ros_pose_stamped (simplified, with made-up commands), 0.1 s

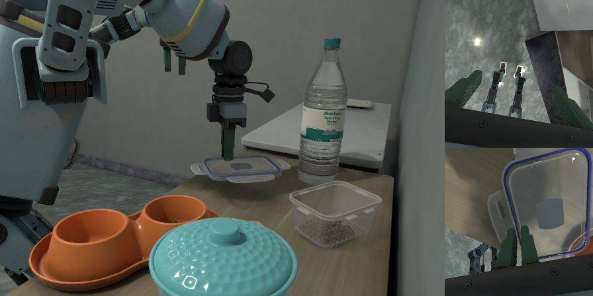R 352 -494 88, 1 0 -100, -28 -96 0, 8. L 432 -13 231, 0 0 -100, 0 -100 0, 110. Camera -34 -1111 329, 49 82 -30, 86 -51 3
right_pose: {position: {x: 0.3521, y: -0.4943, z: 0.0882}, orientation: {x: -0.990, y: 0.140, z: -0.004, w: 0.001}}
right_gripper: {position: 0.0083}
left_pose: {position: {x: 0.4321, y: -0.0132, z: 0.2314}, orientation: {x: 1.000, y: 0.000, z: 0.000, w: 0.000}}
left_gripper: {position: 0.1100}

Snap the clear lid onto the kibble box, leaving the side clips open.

right_pose: {position: {x: 0.3559, y: -0.5067, z: 0.1052}, orientation: {x: -0.991, y: 0.131, z: -0.007, w: -0.002}}
right_gripper: {position: 0.0000}
left_pose: {position: {x: 0.4320, y: -0.0130, z: 0.2315}, orientation: {x: 1.000, y: 0.000, z: 0.000, w: 0.000}}
